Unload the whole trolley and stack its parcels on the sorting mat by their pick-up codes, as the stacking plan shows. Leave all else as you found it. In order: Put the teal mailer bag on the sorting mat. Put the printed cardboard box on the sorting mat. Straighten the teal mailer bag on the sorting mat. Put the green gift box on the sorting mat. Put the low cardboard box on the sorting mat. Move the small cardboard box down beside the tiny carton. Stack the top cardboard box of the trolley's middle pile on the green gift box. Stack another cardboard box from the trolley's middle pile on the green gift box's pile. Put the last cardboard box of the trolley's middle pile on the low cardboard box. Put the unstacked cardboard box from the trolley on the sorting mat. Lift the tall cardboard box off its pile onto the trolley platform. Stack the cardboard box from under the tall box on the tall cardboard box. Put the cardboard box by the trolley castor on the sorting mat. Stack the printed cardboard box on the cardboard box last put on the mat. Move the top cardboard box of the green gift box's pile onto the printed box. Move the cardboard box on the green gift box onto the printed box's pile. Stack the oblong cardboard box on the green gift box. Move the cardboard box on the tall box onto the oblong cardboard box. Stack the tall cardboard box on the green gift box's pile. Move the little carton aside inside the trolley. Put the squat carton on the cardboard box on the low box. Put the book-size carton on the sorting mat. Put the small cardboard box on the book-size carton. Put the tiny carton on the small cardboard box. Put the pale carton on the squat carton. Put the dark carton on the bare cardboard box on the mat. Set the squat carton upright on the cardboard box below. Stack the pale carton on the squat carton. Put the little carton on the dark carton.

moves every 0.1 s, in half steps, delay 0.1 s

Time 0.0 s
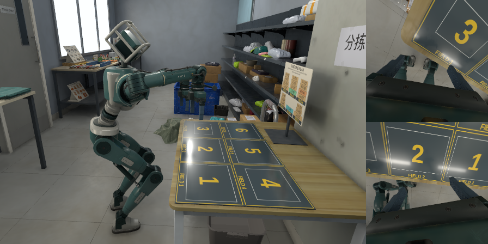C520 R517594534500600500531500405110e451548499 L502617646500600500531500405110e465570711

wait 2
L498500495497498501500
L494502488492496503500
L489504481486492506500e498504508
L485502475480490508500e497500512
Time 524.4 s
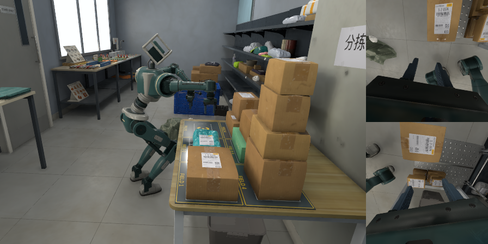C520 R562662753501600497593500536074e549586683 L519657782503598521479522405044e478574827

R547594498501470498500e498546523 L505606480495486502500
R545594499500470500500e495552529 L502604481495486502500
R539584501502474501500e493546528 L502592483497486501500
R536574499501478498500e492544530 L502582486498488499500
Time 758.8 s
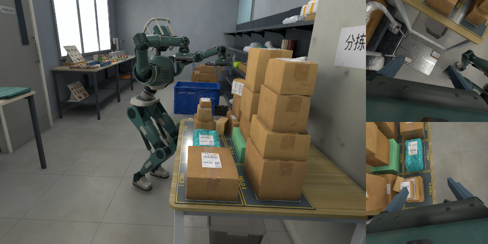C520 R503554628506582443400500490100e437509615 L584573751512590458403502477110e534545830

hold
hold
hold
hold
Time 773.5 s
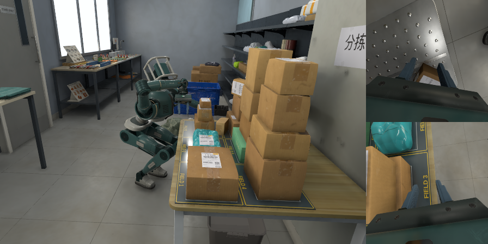C520 R502621628505582443400500491044e436576616 L552764735491599492421498561055e549657793

B493513492
B492516490
B490519488
B488522487
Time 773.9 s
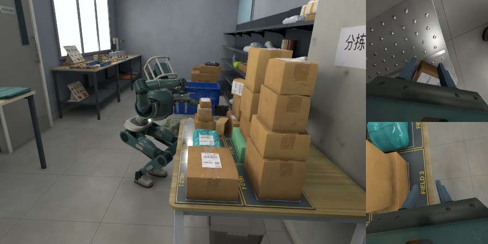C520 R499621633504582443400500494044e434576622 L552764739491599492423498563055e550657796

B487525485
B486527483
B484529482
B483531481
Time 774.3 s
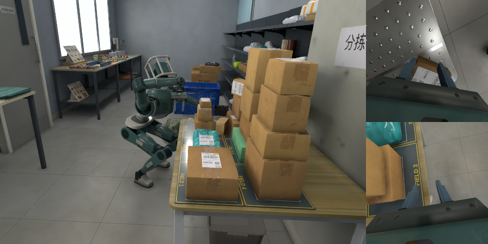C520 R493621645501582443400500499044e427576638 L552764747490599493426498567055e553657805

B482533479
B482535478
B481537477
B480538477
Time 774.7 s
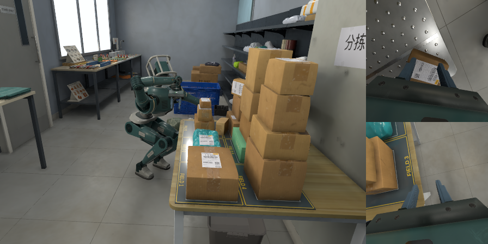C520 R486621659497582443400500506044e420576657 L552764757490599493431498572055e557657815

B479539476
B479539476
B480539476
B479540476
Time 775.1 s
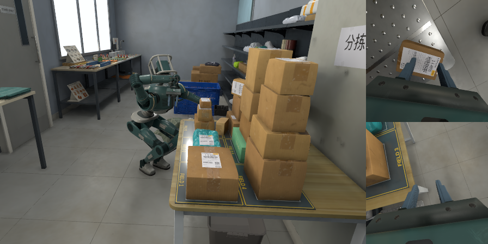C520 R481621673493582443401500512044e415576673 L553764767489599494436498576055e561657823

B480539477
B480539476
B480538476
B480537477
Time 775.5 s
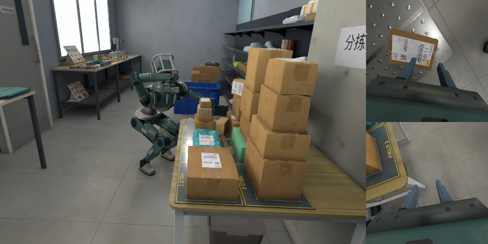C520 R476621690489582444402500519044e411576694 L555764779489599495441498581055e567657834

B481535479
B482533480
B483531481
B485529482
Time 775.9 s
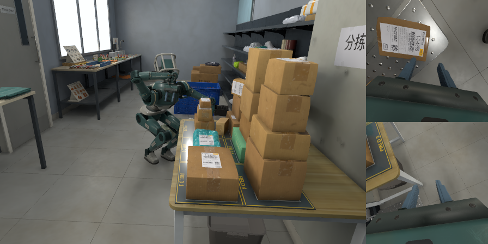C520 R472621707485582445403500526044e407576719 L557764790489599495447498585055e574657845

B486528483
B487525484
B488522486
B489519488
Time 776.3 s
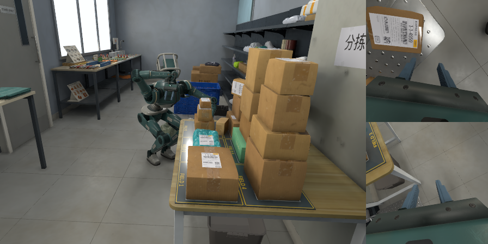C520 R471621718483582446405500531044e406576733 L559764797488599496451498587055e579657851

B491516490
B493513492
B495510494
B496507496
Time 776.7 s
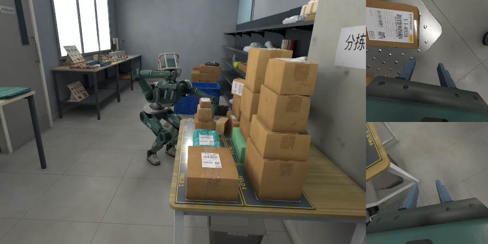C520 R470621723481582446406500533044e406576739 L560764800488599496453498588055e581657854

hold
B500501499
B500502497
B499505494
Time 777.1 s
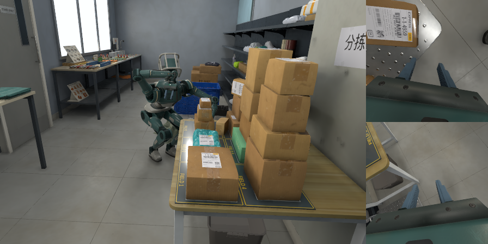C520 R470621725481582446406500534044e406576742 L561764801488599496454498589055e582657854

B499508491
B499511489
B499513487
B499516484
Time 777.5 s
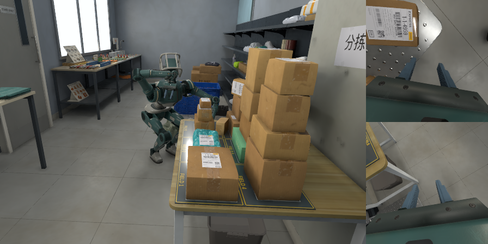C520 R469621728479582447407500537044e406576747 L562764801488599497457498590055e586657853

B499518480
B498520478
B498521476
B498524474
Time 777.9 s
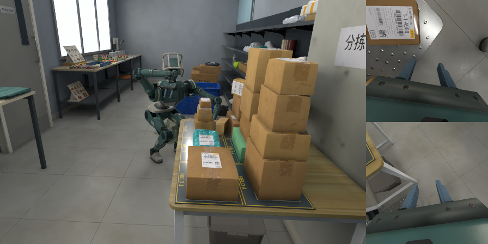C520 R468621733476582448409500542044e405576754 L565764800488599498462498593055e590657852

B498526472
B498528470
B498530467
B498531466
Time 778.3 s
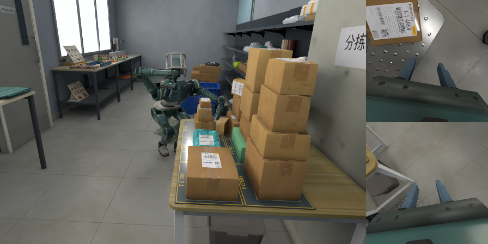C520 R466621742471582451414500551044e407576771 L570764799488599499472498596055e601657847

B498533464
B498534463
B498536461
B498537460
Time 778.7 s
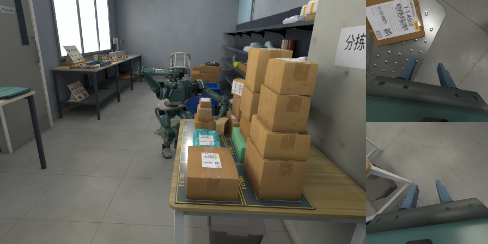C520 R466621752466582454420500561044e410576787 L575764797488599500483498599055e612657841

B498537459
B498538458
B498539458
B498540457
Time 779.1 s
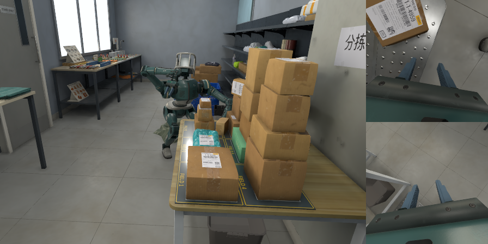C520 R467621763460582459429500570044e416576805 L581764793488599502496498600055e623657833

B498540457
B498540456
B497540457
B497539457
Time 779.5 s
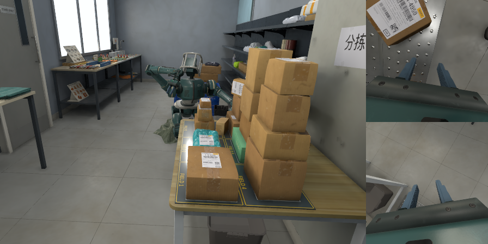C520 R469621773456582464437500578044e422576819 L586764790488599503507498600055e631657826

B498539457
B498539458
B498539458
B498537460
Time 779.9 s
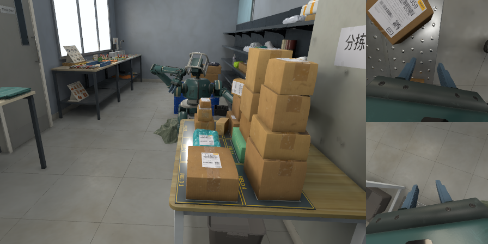C520 R473621785451582471449500586044e435576839 L591764785489599505522498598055e642657812

B498536460
B498534462
B498533463
B498533465
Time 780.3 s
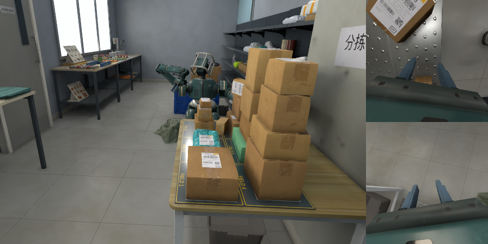C520 R477621794448582477460500592044e446576853 L595764780489599506533498594055e648657801

B498531467
B498529469
B498527470
B498525472
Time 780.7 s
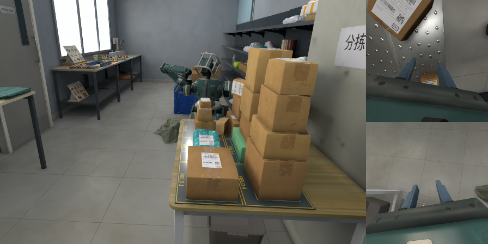C520 R481621801446582481468500595044e454576861 L597764777490599507541498591055e652657794

B498523474
B498521477
B499519480
B499517482
